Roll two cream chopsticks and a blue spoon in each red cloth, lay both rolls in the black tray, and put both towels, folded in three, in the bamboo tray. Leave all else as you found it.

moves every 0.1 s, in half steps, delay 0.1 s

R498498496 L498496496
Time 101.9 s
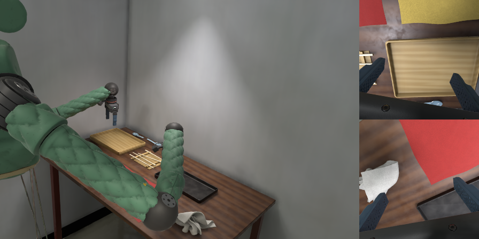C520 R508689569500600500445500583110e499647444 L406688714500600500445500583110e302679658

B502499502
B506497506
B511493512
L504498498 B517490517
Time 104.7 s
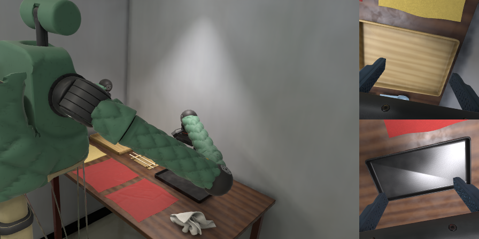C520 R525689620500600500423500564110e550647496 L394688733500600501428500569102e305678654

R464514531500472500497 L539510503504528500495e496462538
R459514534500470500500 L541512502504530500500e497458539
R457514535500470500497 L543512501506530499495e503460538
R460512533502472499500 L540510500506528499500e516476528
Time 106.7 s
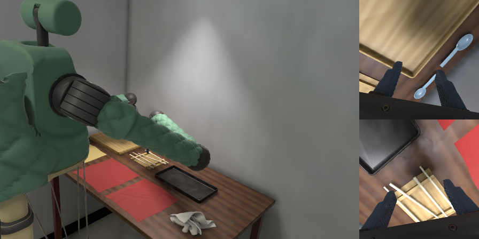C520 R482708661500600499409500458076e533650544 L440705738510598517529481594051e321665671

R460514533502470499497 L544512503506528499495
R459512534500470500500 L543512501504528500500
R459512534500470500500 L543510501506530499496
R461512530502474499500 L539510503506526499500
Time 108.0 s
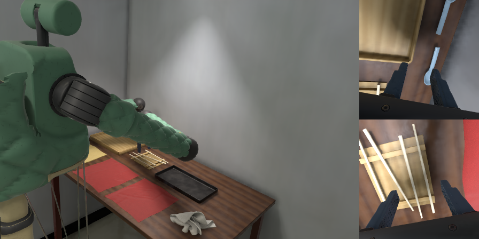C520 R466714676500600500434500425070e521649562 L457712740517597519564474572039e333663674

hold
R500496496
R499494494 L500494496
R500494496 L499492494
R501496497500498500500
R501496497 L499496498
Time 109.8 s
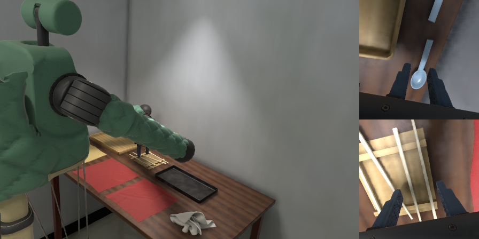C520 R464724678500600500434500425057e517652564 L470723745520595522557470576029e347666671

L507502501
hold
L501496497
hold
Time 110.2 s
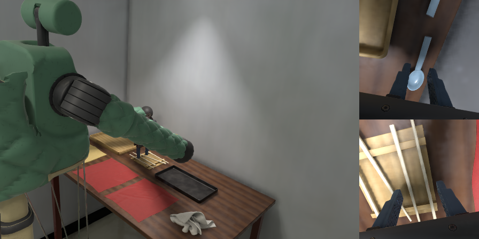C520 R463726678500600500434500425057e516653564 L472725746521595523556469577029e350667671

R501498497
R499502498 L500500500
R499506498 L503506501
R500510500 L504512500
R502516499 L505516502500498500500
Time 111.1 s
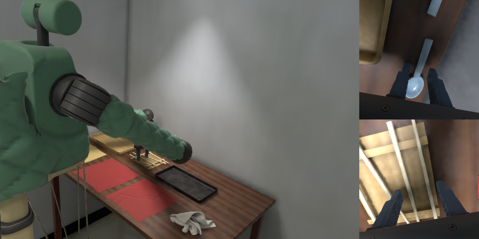C520 R464731679500600500434500425057e514655564 L474731748520595523555470577029e353668670

R501510497 L504508500
R501506497 L503504501
R499502498
L499498498
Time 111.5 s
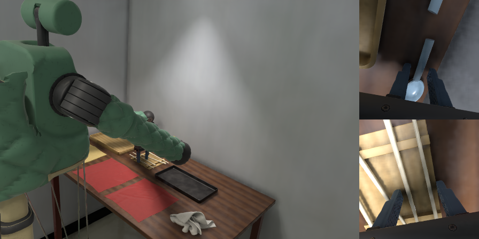C520 R464734679500600500434500425057e513656564 L475734749520595523556469577029e355668669

hold
hold
R501496497500500500496 L501496497500500500496
hold
hold
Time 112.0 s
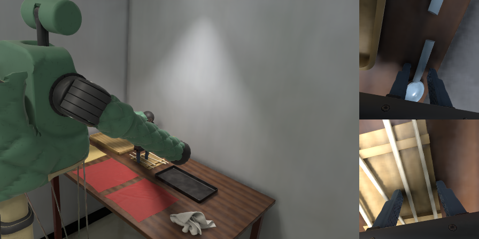C520 R464734679500600500434500425057e513656564 L475735749520595523556470577029e356668669

hold
R500496496500500500496 L498496496500500500497
hold
R499498498500500500496
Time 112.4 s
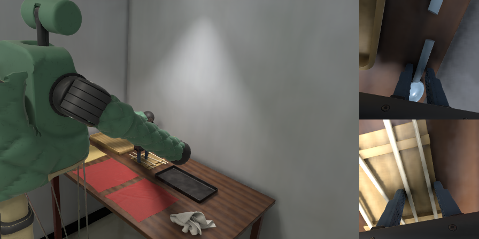C520 R464734679500600500434500425049e513656564 L475735749520595523556470577022e356668669

L501494497
hold
R501496497500500500496 L501496497500500500497
hold
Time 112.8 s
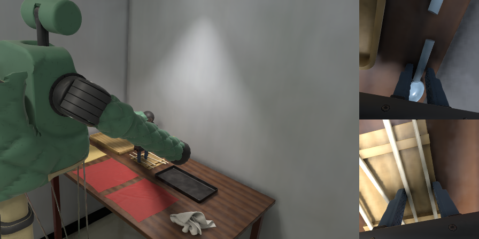C520 R464734679500600500434500425045e513656564 L475735749520595523556470577022e356668669

R501496497500500500496
hold
R498496496502500499496 L499496498502500499496
hold
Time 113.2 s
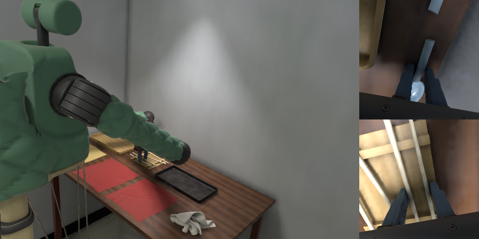C520 R464734679500600500434500425037e513656564 L475735749520595523556470577019e356668669

hold
R501496497500500500496
hold
R501498497500500500496
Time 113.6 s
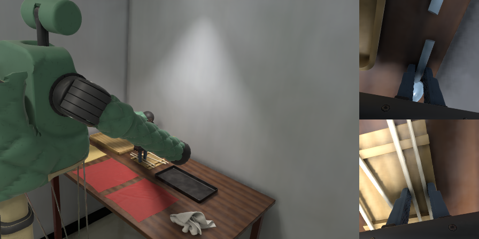C520 R464734679500600500434500425029e513656564 L475735749521595523555469577015e355668669

L501494497500500500497
R499496498500500500496 L500494496500500500496
L498496496
hold
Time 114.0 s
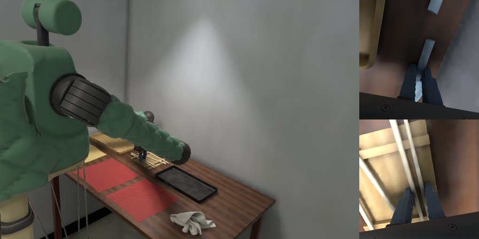C520 R464734679500600500434500425021e513656564 L475735749521595523555469577011e355668669

R501498497501500502496 L499496498500500500497
hold
R500496496500500500496
hold
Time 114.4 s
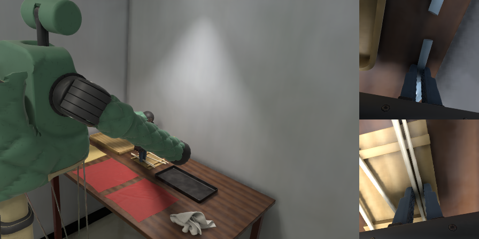C520 R464734679500600500434500425017e513656564 L474735749521595523556469577009e355668669

R499496498
R499498498500500500497 L501496497500500500497
R501498497500500500497
R501496497500500500497
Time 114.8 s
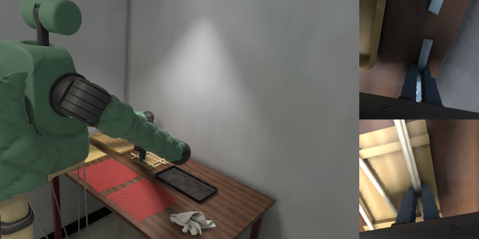C520 R464734679500600500434500425011e513656564 L475735749521595523556469577009e355668669

hold
hold
hold
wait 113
R501480497 L497476495
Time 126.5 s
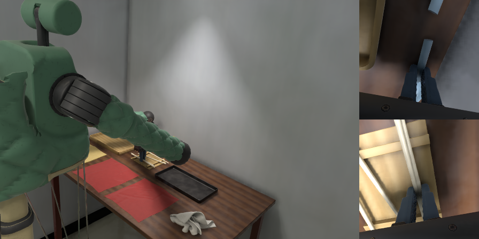C520 R464734679500600500434500425011e513656564 L475735749521595523556469577009e355668669

R500462496 L493456490
R499450489 L487444482
R501448479 L484440472499500503500
R506450457e530484483 L482442455
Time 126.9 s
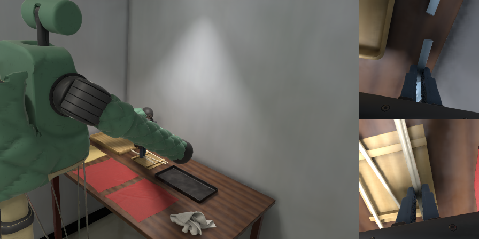C520 R464726678500600500434500425011e515654563 L473726746520595523556469577009e351667670

R508458436500498500500 L484448441497502504500
R512470420 L486460431497504504500
R512480416 L486470431497504504500
R513490418 L487484433
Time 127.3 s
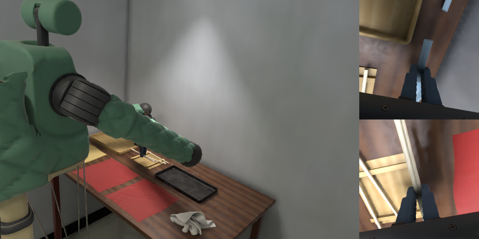C520 R466719664500600500434500425011e525652554 L469716734519596522558472577009e343667671

R516496420 L490492436496502502500
R521500420 L492494439495502503500
R524500417 L494494438496500504500
R526500413 L493496436497500504500
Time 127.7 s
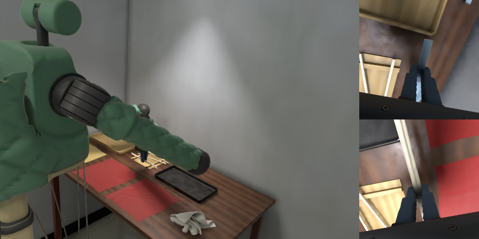C520 R469718646500600500434500425011e533653540 L467715720517597519559475577009e338670669

R526500413e534494434 L496496437497502504500
R526500413 L496496437497502504500
R525500416 L498496436497502504500
R525504419 L498496436496502502500
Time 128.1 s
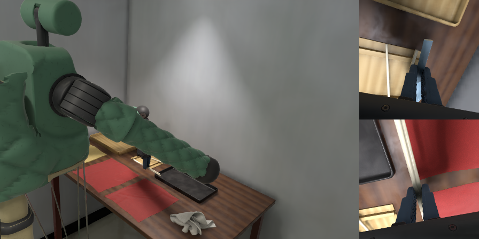C520 R475718628500600500434500425011e541652524 L466714707515597517560477577009e335672666

R525504425 L497496435495502503500
R523502433 L497496435
R522504436 L498496432497500504500
R517504445 L498496432497502504500
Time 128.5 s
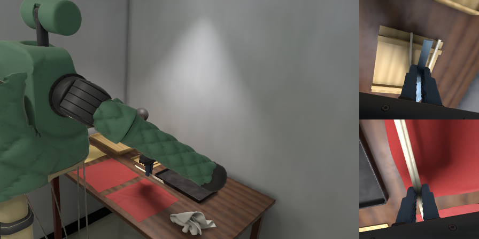C520 R480720612500600500434500425011e546651508 L465714693513598514561480576009e334675664

R513506454 L497498430497502504500
R510510462 L494500429497502504500
R508518467 L496500428
R506524471 L495500427498502501500
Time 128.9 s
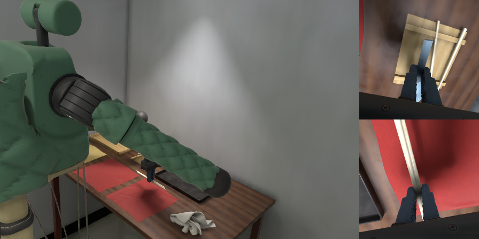C520 R483722603500600500434500425011e548649497 L464714678511599513563483576009e333678661

R506530472 L496502424496504502500
R505530478e498502487 L496502428
R503530483 L498500436499502503500
R501524488 L497500448
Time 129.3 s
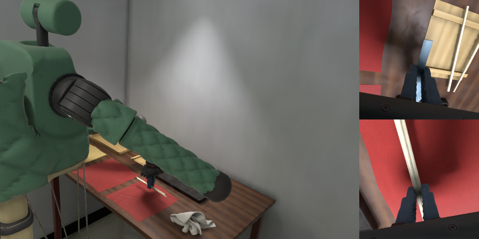C520 R484729597500600500434500425011e548650492 L463715662510599511565485575009e333682657

R501518493 L496500464498500501500
L497500481
R497500499
hold
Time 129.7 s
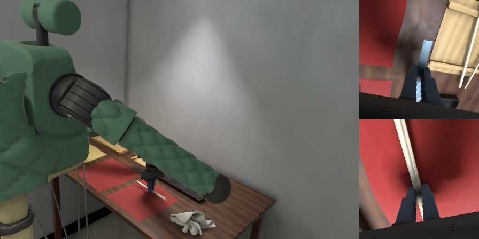C520 R485733596500600500434500425011e547651490 L463715655509599510565486575009e333684654

L497496499
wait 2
L498498501
R498498501 L496498502
hold
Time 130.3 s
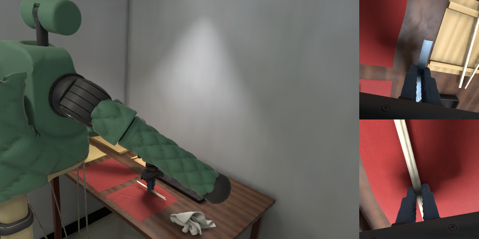C520 R484733596500600500434500425011e547651490 L463715656509599510565486575009e333684654

hold
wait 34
R497500499
R497504499
R499508498
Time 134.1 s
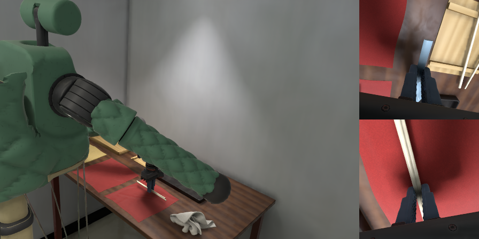C520 R484733596500600500434500425011e547651491 L463715656509599510565486575009e333684654

R499510498
R497512499
R497510499
R499508498
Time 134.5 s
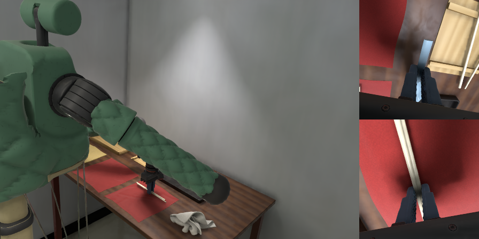C520 R484736596500600500434500425011e547653491 L463715656509599510565486575009e333684654

R499504498
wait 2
R499500498
R499496498
hold
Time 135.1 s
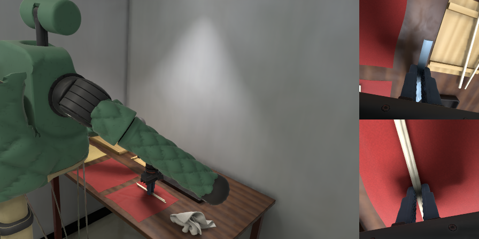C520 R484736596500600500434500425011e546653491 L463716656509599510565486575009e333684654

R497496499
R497496499
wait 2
R499498498500500500511
hold
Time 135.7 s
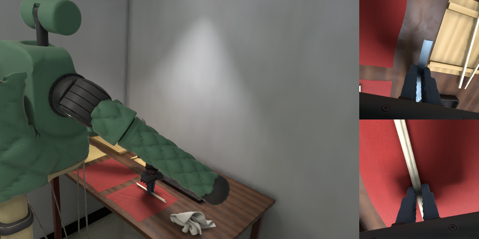C520 R484736596500600500434500425011e546653491 L463715656509599510565486575009e333684654

R498496501
hold
hold
R499498498
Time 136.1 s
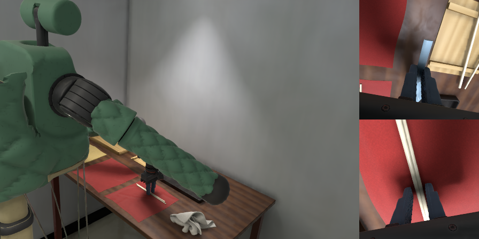C520 R484736596500600500434500425022e546653491 L463715656509599510565486575009e333684654

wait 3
R499478498 L498496492
R501458497 L499496485
R506450495 L501498470
R515454490 L506498457e520518481
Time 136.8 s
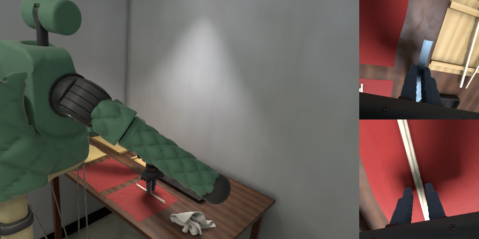C520 R485732596500600500434500425022e547651490 L463715654509599510565486575009e333684654

R538462481 L511500441
R561470474 L515504430
R573478471 L518504424
R571484472500500500503e520460459 L518504424
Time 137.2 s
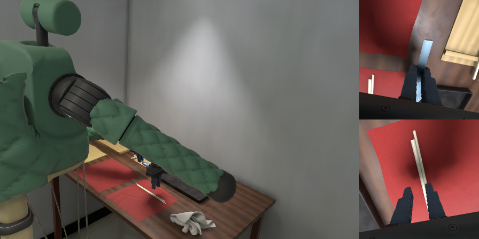C520 R493724593500600500434500425022e551645483 L465716642510599510565486575009e337688649

R562490476 L518508424
R550494480500500500503 L517508431
R543496483 L516510434
R543498483499500498503 L518512433
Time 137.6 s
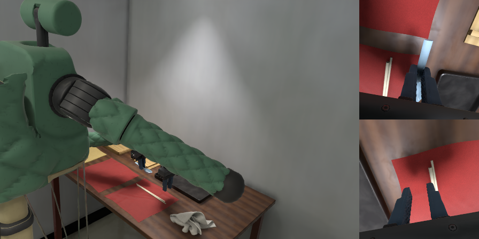C520 R507722587499600500434500425026e554637474 L469718626509599510565486575009e343693642

R540498482 L519514430
R537496484 L518516433
R535496485 L518518433
R531496487500500500504 L519520435500502500500
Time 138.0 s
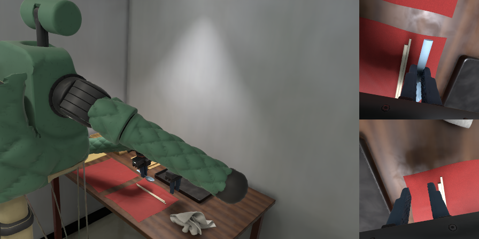C520 R517722583500600500434500425029e555634468 L474722611509599510565486575009e350697635

R526498489 L518518442
R522498491 L517516449
R515496495 L514514460
R507496496 L508510471
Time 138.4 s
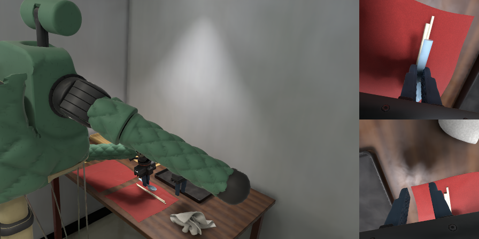C520 R523722581500600500434500425033e556632464 L478726598509599510566486574009e356701628

L501504484
hold
R497496499
hold
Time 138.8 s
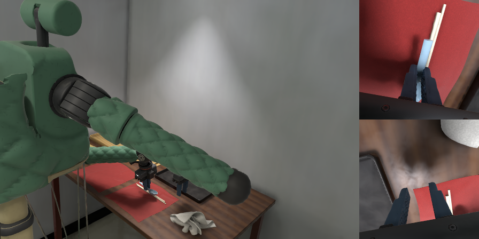C520 R524722580500600500434500425033e556631464 L479728594509599510566486574009e357702626

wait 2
L497502499
L497508499
L496512497
L494516496
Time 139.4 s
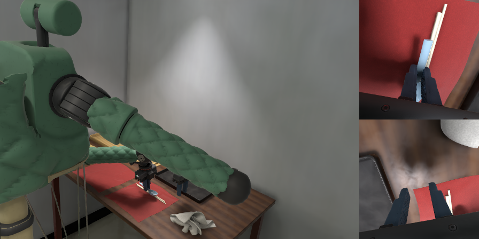C520 R525722580500600500434500425033e556631464 L480729594509599510566486574009e357702626

L494516496
L496514497
L497510499
L497506499
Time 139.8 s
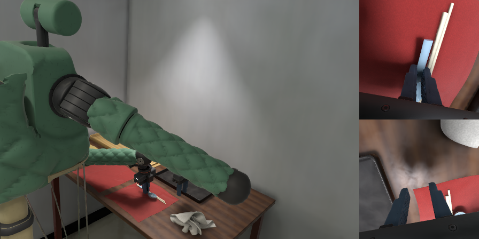C520 R524722580500600500434500425033e556631464 L479733593509599510566486574009e356702625

L497502499
hold
hold
R498498501 L497498499500500500512
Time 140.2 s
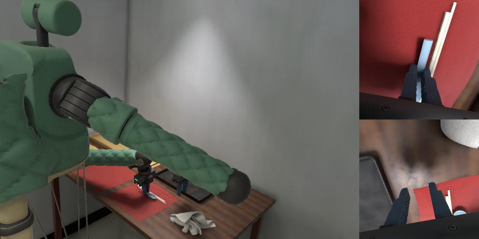C520 R524722580500600500434500425033e556631464 L479734593510599510566486574009e355702625

hold
hold
R497496499 L497496499
hold
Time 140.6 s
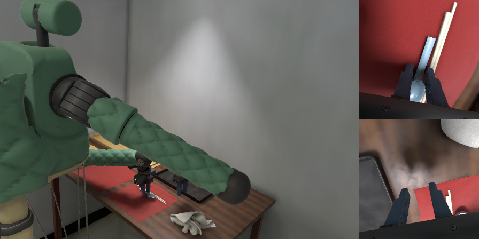C520 R525722580500600500434500425033e556631464 L479734593509599510566486574021e355703625

hold
hold
hold
hold
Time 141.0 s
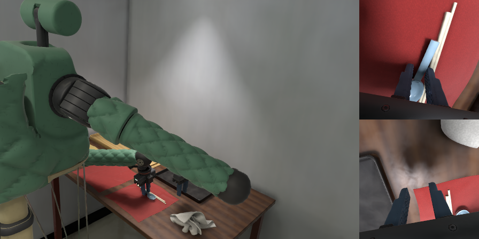C520 R525722580500600500434500425033e556631464 L479734593509599510566486574021e355703625

R496498502 L495482498
R495498503 L494466496
R493500504 L495460498
R487502506500500500497 L496462502498500501503
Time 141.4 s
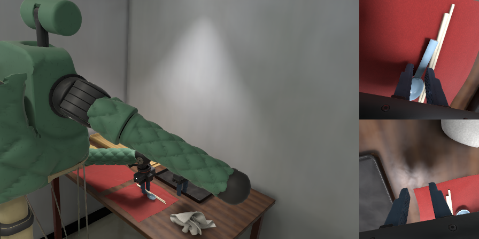C520 R524722580500600500434500425033e556631464 L478731593509599510566486574021e355702625

R484502512 L495470518497500504500
R479502517 L496480538496500504504
R475504521 L495486554496500504500
R471506523500500500496 L497488562496500504500
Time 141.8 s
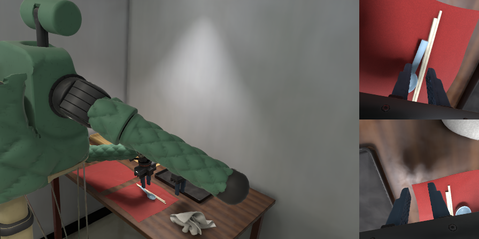C520 R521723583500600500434500425030e555633467 L478724597507599508566489574025e357701628

R469506524e497514535 L499492561495500503500
R473508522 L500498554495498503500
R472512520 L501508547496500504500e505492511
R473518518 L502516544496500504500
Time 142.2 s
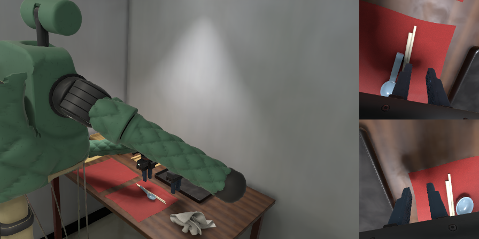C520 R516725588499600500434499425026e555636474 L478723610504600504566494575025e356698633

R476520519 L503524538496500504500
R478520518 L503528534497500504500
R481516512 L502524526496500502500
R484510508 L499518516
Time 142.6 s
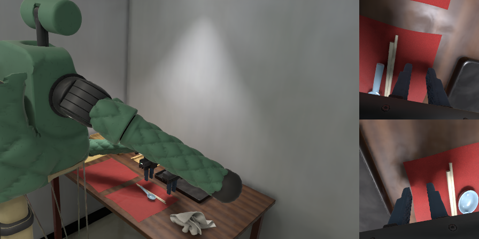C520 R511730593499600500434499425026e553641479 L479729619501600501566499575025e356697635

R491504504 L499508507
L498500501500500500500
hold
hold
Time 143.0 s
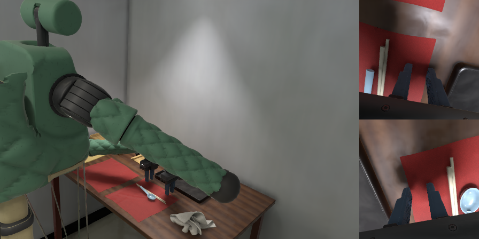C520 R509732594499600500434499425026e552643481 L480732621500600500566500575025e356696635

R497500499 L498502501
R497504499 L497506499
R497510499 L496510497
R497512499 L496512497
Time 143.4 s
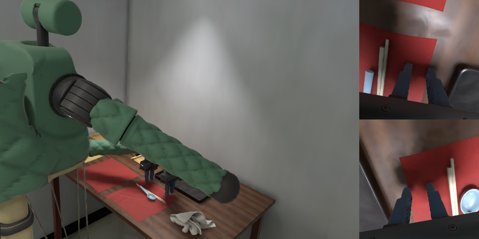C520 R509733594499600500434499425026e552643481 L480733621500600500566500575025e355697635

R496512497 L495512498
R496510497 L495510498
R496508500 L497508499
R496504500 L497506499
